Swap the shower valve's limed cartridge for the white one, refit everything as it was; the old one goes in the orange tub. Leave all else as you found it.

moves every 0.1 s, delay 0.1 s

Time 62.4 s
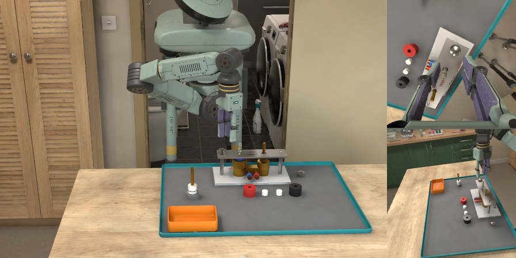C522 R525678672501600500461501592040e452644718

hold
R500500500
hold
R500501500500501500500
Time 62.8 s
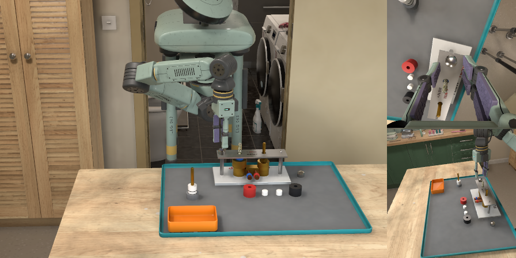C522 R522682672500600500474500597040e449644720

R500510500500506500500
R500518500500511500491
R500517500500508500500
R500512500
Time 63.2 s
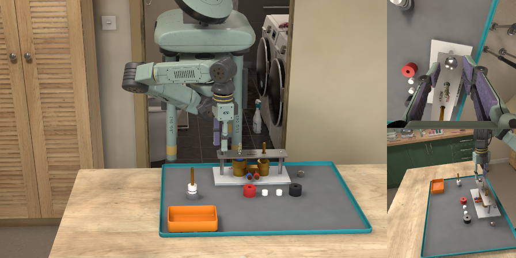C522 R522687672500600501484499599038e449645721

R500507500
hold
hold
R500499500500500500469
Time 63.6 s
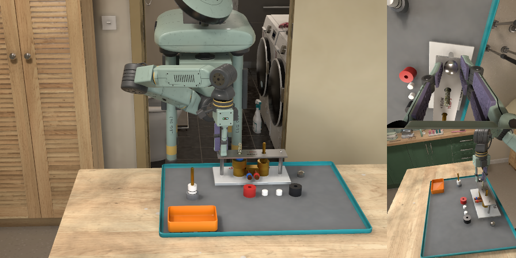C522 R522689672500600500485500599031e448645721

hold
hold
R500500500
hold
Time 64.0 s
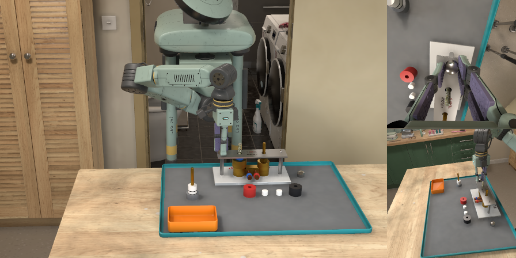C522 R522689671500600500485500599023e448645721

hold
hold
hold
hold
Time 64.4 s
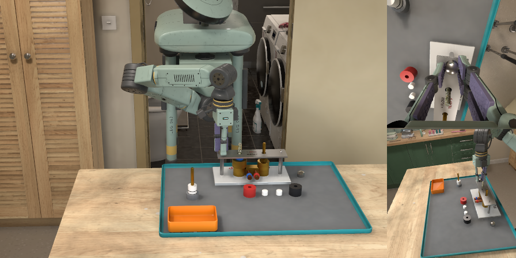C522 R522689671500600500485500599022e448645721

hold
R500500501500479500500
R500500501500456500500
R500500501500447500500
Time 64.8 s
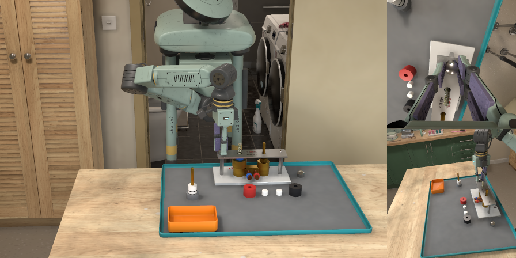C522 R522689671500600500464500593022e448649718

R500500501500448500500e499526484
R500500501500448500500e500514491
R500500501500448500500e501504497
R500500501500447500500e500500500
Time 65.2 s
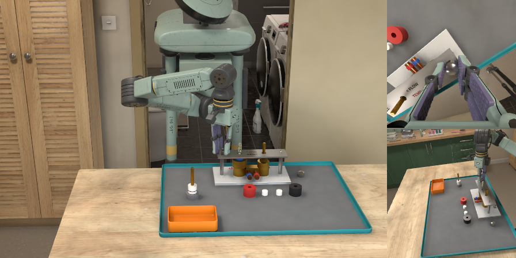C522 R522689671500600500408500539022e447656714

R500500501500448500500e500498501
R500500501500447500500e500501500
R500500501500448500500e500499501
R500500501500448500500e500500500
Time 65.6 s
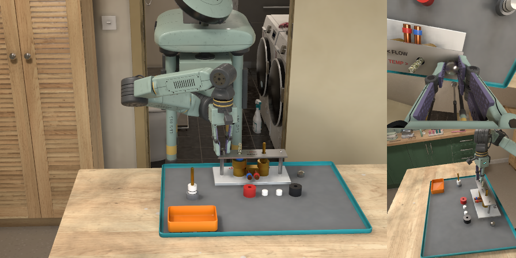C522 R522689672500600500404500472022e447656715

R500500501500448500500e500500500
R500500500500447500500e500504498
R500500500500448500500e500503498
R500500500500447500500e500498501
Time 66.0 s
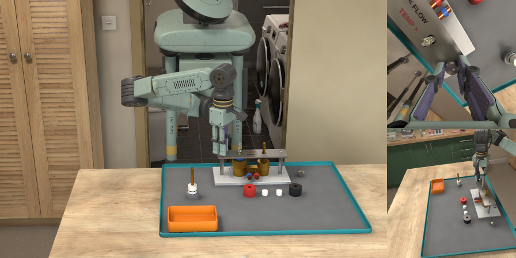C522 R522689672500600500463500407022e447656714

R500500500500449500500e500500500
R500500500500448500500e499500501
R500500500500447500500e500500500
R500500500500448500500e500500500
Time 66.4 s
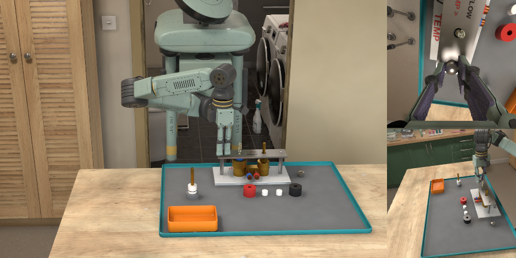C522 R522689671500600500540500408022e447656714

R500500500500448500500e500498501
R500500500500447500500e500501499
R500500500500448500500e500499501
R500500500500448500500e500500500
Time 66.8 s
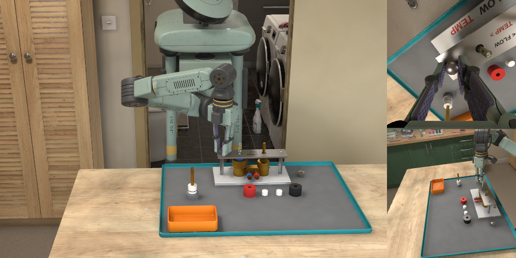C522 R522689671500600500589500455022e447656714

R500500500500451500500e500500500
R500500500500458500500
R500500500500470500511e500508496
R500500500500484500500
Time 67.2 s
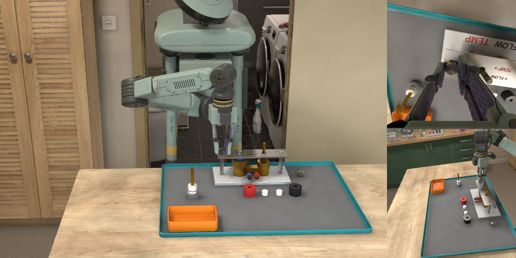C522 R522689671500600500597500526022e448657714

hold
hold
R500500500500504500500
R500500500500523500500
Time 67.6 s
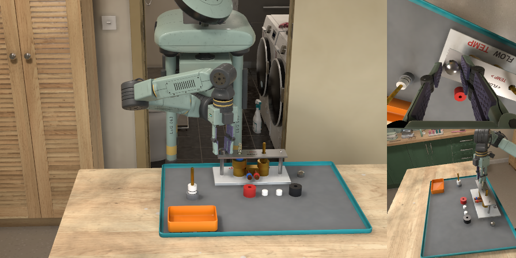C522 R522689671500600500592500539033e448658713

R500500501500544500500
R500500501500553500500e500474516
R500500500500554499500
R500499500500555499500e500486510
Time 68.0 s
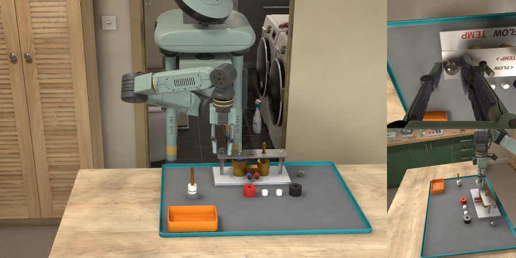C522 R522689672499600500599501486033e448651717

R500500500500554500500e499500501
R500500500500555500500e500499501
R500500500500555500500e500500500
R500500500500554500500e499503498
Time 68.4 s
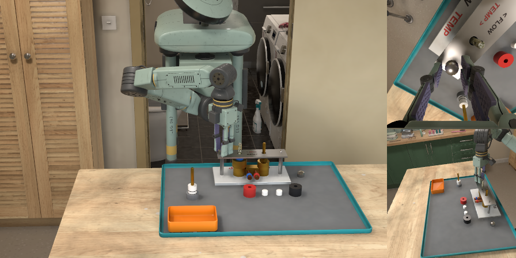C522 R522689672500600500556500417033e448647720

R500500500500554500500e500499501
R500500500500554500500e500499501
R500500500500554500500e500503498
R500500500500555500500e500499500
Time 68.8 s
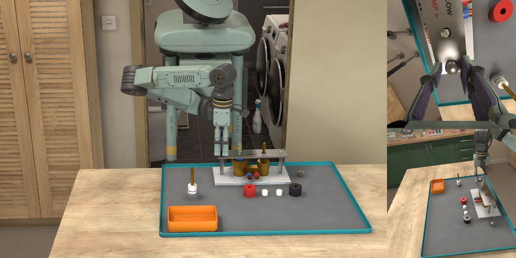C522 R522689672500600500467500406033e448648720

R501500500500554500500e500500500
R501500500500553500500e500503498
R500500500500554500500e500499501
R500500500500554500500e500498501
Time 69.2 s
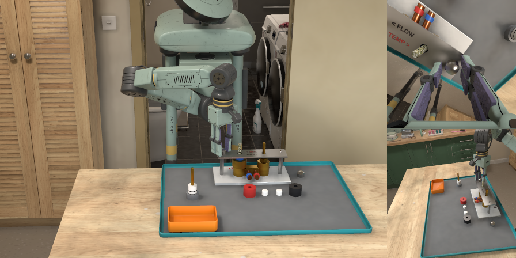C522 R522689672500600500413500451033e448648719

R500500500500554500500e500502498
R500500500500554500500e501499500
R500500500500554500500e501499500
R500500500500555500500e500502499
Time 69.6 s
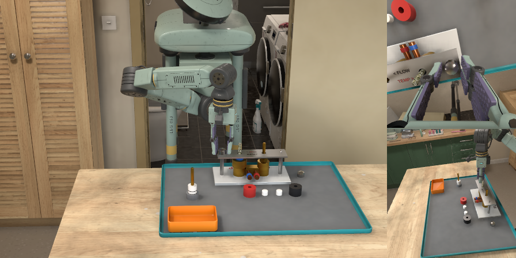C522 R522689672500600500405500531033e448647720

R500500499500555500500e501499500
R500500499500555500500e501499500
R500500500500551500466e501495503
R500500500500531500500
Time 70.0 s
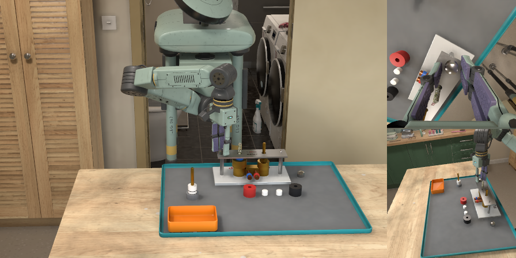C522 R522689671500600500460500592033e448647720

hold
hold
hold
hold
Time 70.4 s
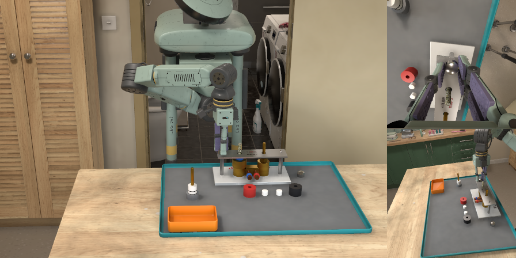C522 R522689671500600500486500599023e448645721

hold
hold
R500500501500497500500
R500500501500477500500
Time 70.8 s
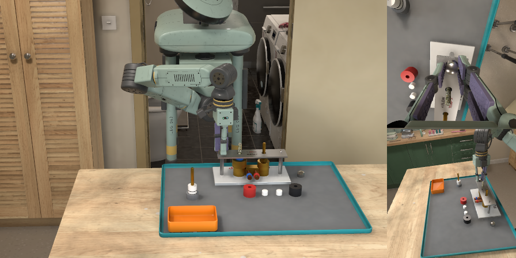C522 R522689671500600500485500599022e448645721

R500500501500456500500
R500500501500447500500e498527483
R500500501500445500500
R500500501500445500500e500512493
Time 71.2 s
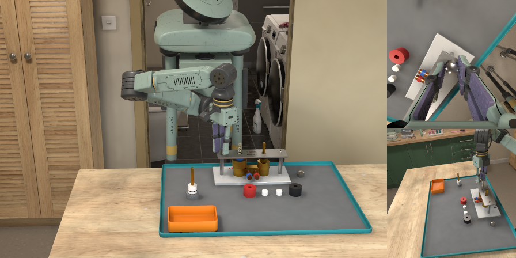C522 R522689671500600499429500570022e447656715

R500500501500446500500e500499501
R500500501500445500500e500502499
R500500501500445500500e500500500
R500500501500445500500e500500500
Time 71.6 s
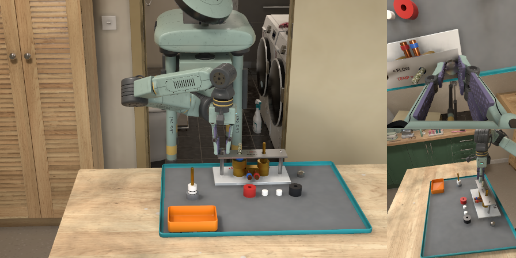C522 R522689672500600500400500506022e447656714

R500500500500445500500e500501499
R500500500500446500500e500500500
R500500500500446500500e500502499
R500500500500446500500e500500500
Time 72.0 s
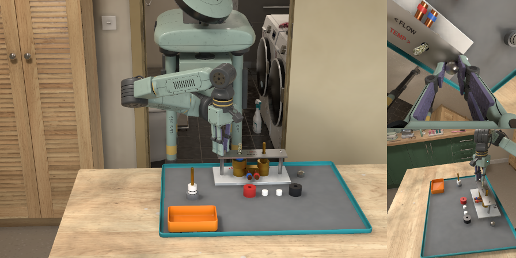C522 R522689672500600500437500423022e447656714

R500500500500447500500e500495503
R500500500500447500500e500499501
R500500500499445500500e500499501
R500500500499445500500e500501499
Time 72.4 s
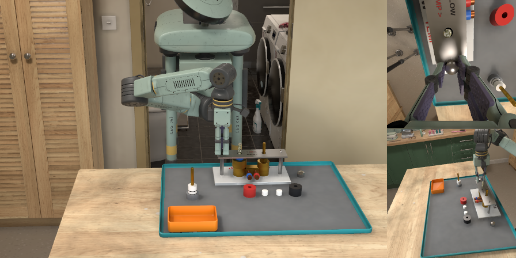C522 R522689672500600500503500400022e447656715

R500500500500446500500e500501499
R500500500500447500500e500499501
R500500500500445500500e500502499
R500500500500445500500e499501500
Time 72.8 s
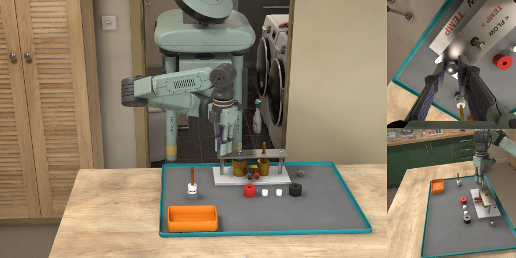C522 R522689671500600500582500443022e448656714

R500500500500446499500e499501500
R500500500500446499500e499502500
R500500500500449499500e499502500
R500500501500469499500
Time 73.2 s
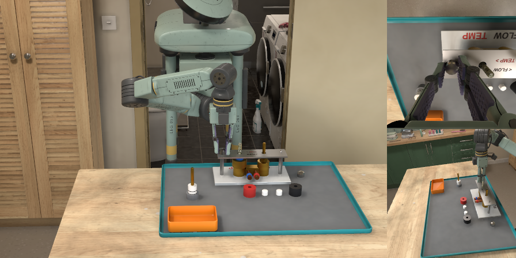C522 R522689671500600500599500512022e448656714

R500500501500489499500
hold
hold
R500500501500500500511
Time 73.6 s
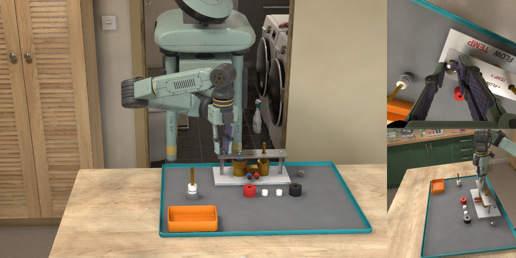C522 R522689671500600500592500540022e447657714

hold
hold
hold
R500500499501505499500
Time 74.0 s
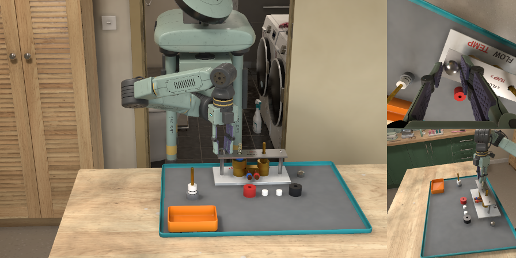C522 R522689672500600500592501540034e447657714

R500500500500524499500e500487508
R500500500500543500500
R500500500500553500500
R500500500500554500500e501483511
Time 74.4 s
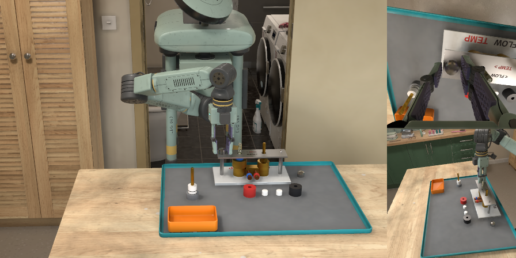C522 R522689672500600500600500496034e448649718

R499500500500555500500e501492505
R500500500500554500500e500499501
R500500500500554500500e500501500
R500500500500555500500e500501500
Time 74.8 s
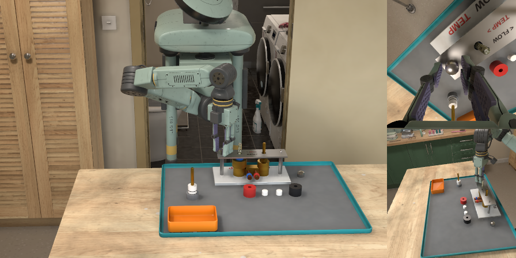C522 R522689672500600500564500423034e448647720

R500500500500554500500e499501500
R500500500500554500500e499500500
R501500501500553500500e500500500
R501500501500555500500e500501500
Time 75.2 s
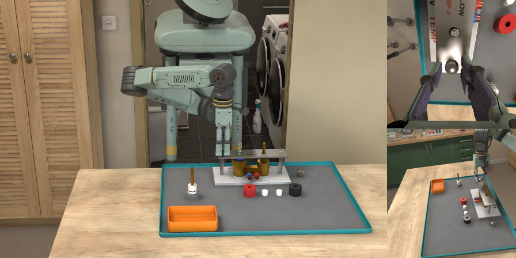C522 R522689672500600500498500400034e448647720

R500500500500555500500e500501500
R500500500500554500500e500499500
R500500500500554500500e500500500
R500500500500554500500e501500499
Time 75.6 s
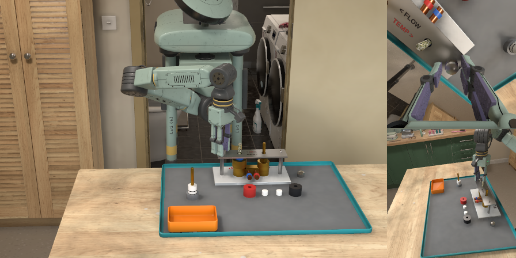C522 R522689672500600500418500443034e448647720

R500500499500554500500e500500500
R501500500500555500500e500500499
R501500500500554500500e500501499
R500500500500553500500e500500500
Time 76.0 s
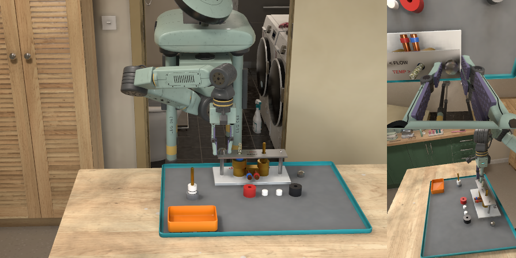C522 R522689672500600500402500522034e448647720

R500500500500555500500e500500500
R500500500500554500500e500500500
R500500499500554500500e501496502
R500500499500550500500e501499500
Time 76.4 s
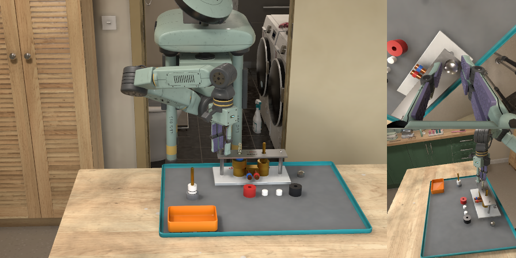C522 R522689672500600500442500581034e448647720

R500500500500530500500e500505497
R500500500500511500500
R500500500500502500500
R500499500500500500466
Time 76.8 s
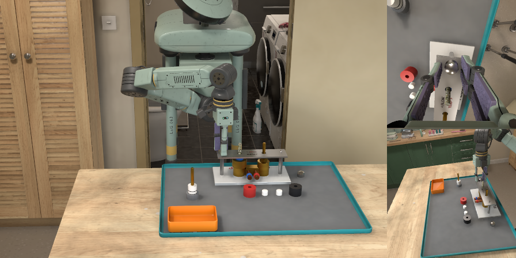C522 R522689671500600500486500599034e448648719

R500500500
hold
hold
hold
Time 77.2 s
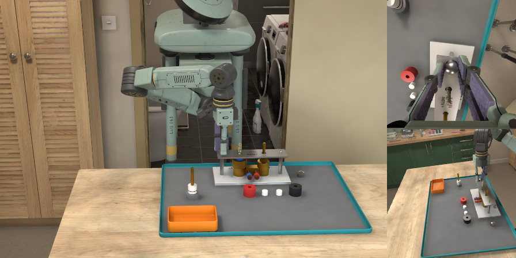C522 R522689671500600500486500599023e448648720

hold
hold
hold
R500500500500496500500
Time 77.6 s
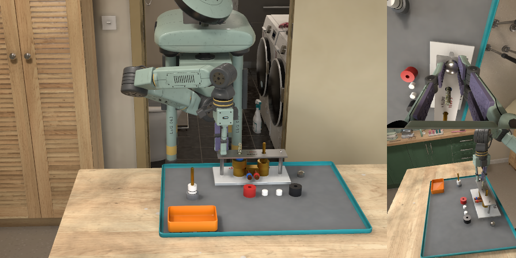C522 R522689671500600500486500599023e448648720

R500500500500477500500
R500500500500457500500
R500500500500447500500
R500500500500446500500e500514491
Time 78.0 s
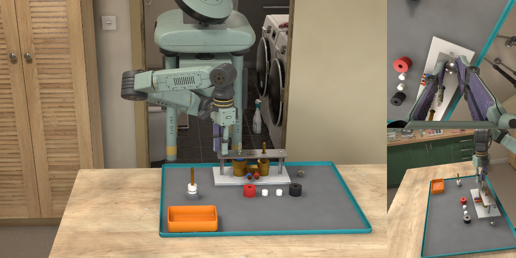C522 R522689671500600500453500588022e447652717

R500500500500445500500e500507495
R500500500500446500500e500502499
R500500500500445500500e500499501
R500500500500445500500e500502499
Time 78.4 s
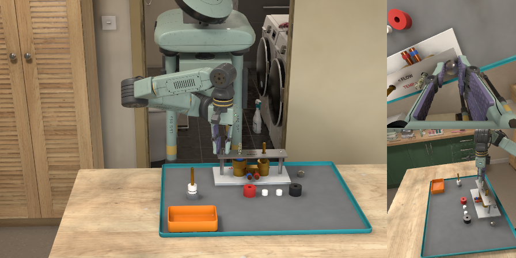C522 R522689672500600500401500516022e447656714

R500500500500445500500e500499500
R500500500500446500500e500495503
R500500500500446500500e500500500
R500500500500445500500e499500501
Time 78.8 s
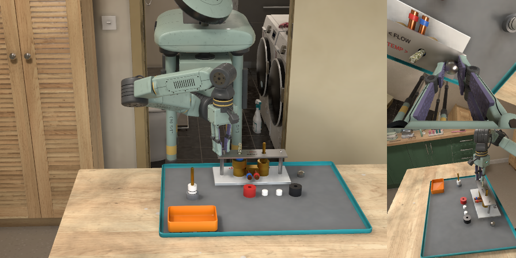C522 R522689672500600500415500447022e447655715

R500500500500445500500e499501500
R500500500500445500500e499501500
R500500501500445500500e499500501
R500500501500445500500e500502499
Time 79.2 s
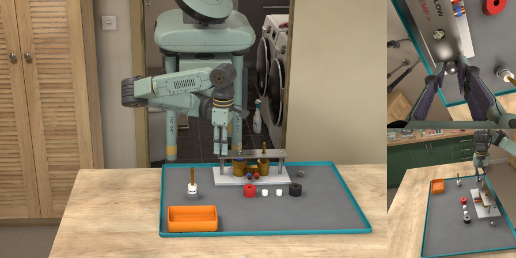C522 R522689671500600500482500402022e447656714

R500500501500445500500e499500501
R500500501500445500500e500501500
R500500501500445500500e500501500
R500500501501445500500e500500500
